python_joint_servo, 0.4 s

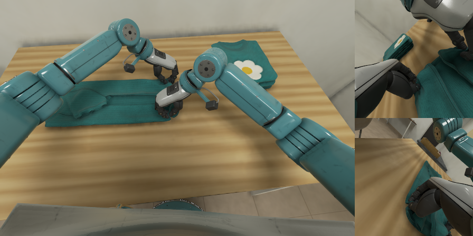R joints 55 11 -53 92 66 -79 -36, 448 42 816, 0 1 -100, -8 100 1, 0, tips 14 44 121, 21 55 124, 4 56 124. L joints 72 20 -61 65 83 -65 -45, 595 64 817, 1 -1 -100, -22 98 -1, 0, tips 17 -43 121, 21 -59 125, 4 -56 124. Torso joints 241. Base. Camera 161 3 1279, 51 2 -86, 5 -100 0
right.servo_j([0.966, 0.198, -0.931, 1.603, 1.144, -1.380, -0.623])
right.gripper.move(0.000)
right.move_thumb(0.014, 0.044, 0.121)
right.move_index(0.021, 0.055, 0.124)
right.move_middle(0.004, 0.056, 0.124)
left.servo_j([1.250, 0.347, -1.065, 1.132, 1.454, -1.138, -0.792])
left.gripper.move(0.000)
left.move_thumb(0.017, -0.043, 0.121)
left.move_index(0.021, -0.059, 0.125)
left.move_middle(0.004, -0.056, 0.124)
torso.move(0.241)
base.move(0.000, 0.000, 0.000)

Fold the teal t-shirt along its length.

right.servo_j([0.965, 0.192, -0.936, 1.590, 1.141, -1.376, -0.628])
right.move_thumb(0.020, 0.075, 0.104)
right.move_index(0.019, 0.032, 0.113)
right.move_middle(0.004, 0.044, 0.119)
left.servo_j([1.246, 0.350, -1.067, 1.126, 1.453, -1.142, -0.799])
left.move_thumb(0.020, -0.073, 0.104)
left.move_index(0.020, -0.031, 0.112)
left.move_middle(0.005, -0.045, 0.119)
